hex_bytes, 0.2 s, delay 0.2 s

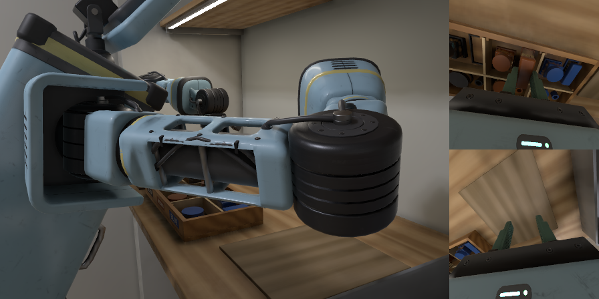R 181 217 606, 0 100 0, 19 0 -98, 48. L -37 260 950, -1 100 1, 42 1 -91, 26. Base. Camera 358, -1 19 98, 100 4 0

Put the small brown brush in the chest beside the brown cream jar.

8008008008008008008FD7FB806805800800800DB4800800800
